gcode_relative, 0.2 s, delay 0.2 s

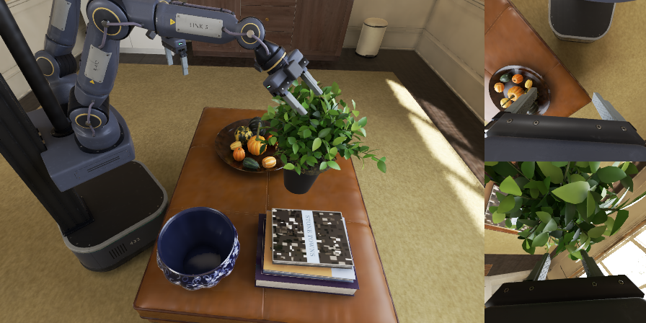R 491 -704 936, 41 -60 -69, 89 11 43, 60. L 437 -86 830, 0 0 -100, 0 100 0, 110. Camera -40 -1072 1308, 46 56 -69, 77 -64 0

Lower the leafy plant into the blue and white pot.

T1 G91 G1 X-39.6 Y0.6 Z23.7 A0.0 B-0.3 C1.7 S50.1
T2 G91 G1 X0.1 Y0.1 Z0.0
